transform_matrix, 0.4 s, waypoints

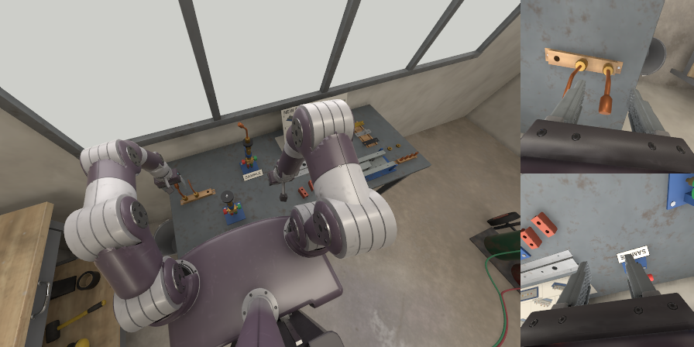R 328 -226 1018, 29 -4 -96, 14 99 0, 51. L 497 219 945, -2 -1 -100, 1 100 -1, 63. Base. Camera 6 -23 1728, 47 -18 -86, -36 -93 0
right matrix: -0.946 0.141 0.292 0.328 0.135 0.990 -0.039 -0.226 -0.295 0.002 -0.956 1.018; gripper: 0.051
left matrix: -1.000 0.006 -0.018 0.497 0.006 1.000 -0.005 0.219 0.018 -0.005 -1.000 0.945; gripper: 0.063
base: 0.000 0.000 0.000

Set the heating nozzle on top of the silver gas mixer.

right matrix: -0.946 0.141 0.292 0.327 0.135 0.990 -0.040 -0.226 -0.294 0.002 -0.956 1.018
left matrix: -1.000 -0.002 -0.007 0.496 -0.002 1.000 -0.002 0.219 0.007 -0.002 -1.000 0.929
